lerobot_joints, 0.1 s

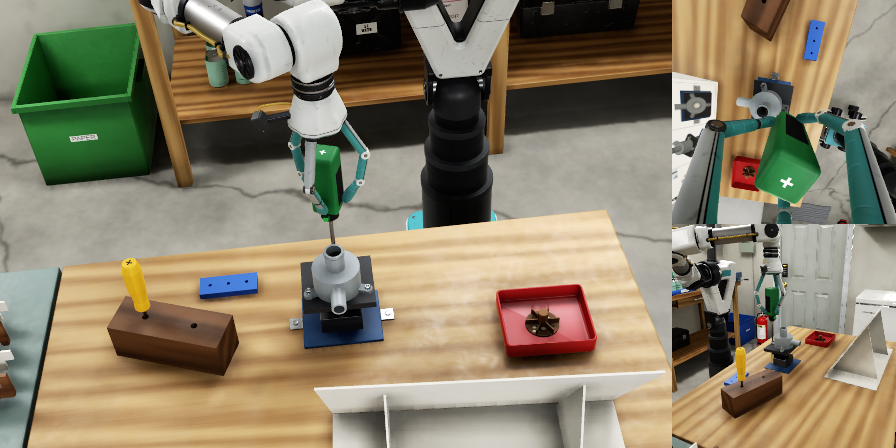R joints 132 52 -115 88 -69 95 51, 549 -274 228, 2 0 -100, -94 33 -2, 37, tips 0 -20 198, 24 14 198, -23 14 199. Torso joints 286. Camera 1637 -219 1198, -73 -3 -68, 4 100 -8
{"j1.pos": 132.5, "j2.pos": 52.2, "j3.pos": -114.7, "j4.pos": 88.2, "j5.pos": -69.2, "j6.pos": 95.4, "j7.pos": 51.5, "grip.pos": 21, "thumb_x.pos": 0.0, "thumb_y.pos": -19.9, "thumb_z.pos": 197.9, "index_x.pos": 24.2, "index_y.pos": 13.8, "index_z.pos": 198.3, "middle_x.pos": -23.5, "middle_y.pos": 13.8, "middle_z.pos": 198.5, "t1.pos": 285.9}

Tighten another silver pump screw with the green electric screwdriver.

{"j1.pos": 132.0, "j2.pos": 52.4, "j3.pos": -114.8, "j4.pos": 88.5, "j5.pos": -69.5, "j6.pos": 95.0, "j7.pos": 51.5, "grip.pos": 12, "thumb_x.pos": 0.0, "thumb_y.pos": -1.9, "thumb_z.pos": 192.4, "index_x.pos": -29.4, "index_y.pos": -5.7, "index_z.pos": 172.3, "middle_x.pos": 32.0, "middle_y.pos": -3.1, "middle_z.pos": 170.7, "t1.pos": 285.7}
